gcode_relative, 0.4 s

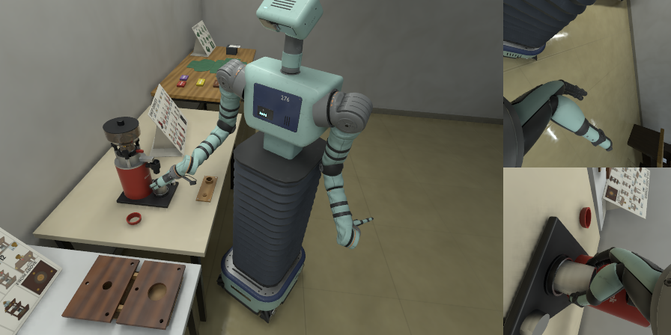R 305 -432 787, -11 -69 -71, 99 -17 2, 49, tips 12 8 104, 18 70 105, 4 70 105. L -131 396 740, -89 44 7, 30 49 82, 81, tips 13 10 103, 18 -89 104, 3 -90 105. Base. Camera 827 415 1633, -66 -43 -62, -59 81 5

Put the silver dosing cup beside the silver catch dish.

T1 G91 G1 X-0.2 Y0.1 Z-0.9 A0.0 B0.0 C0.0 S55.8
T1 M100 (thumb) -2.5 -20.7 2.0
T1 M100 (index) -0.2 13.7 1.0
T1 M100 (middle) -0.5 10.7 1.4
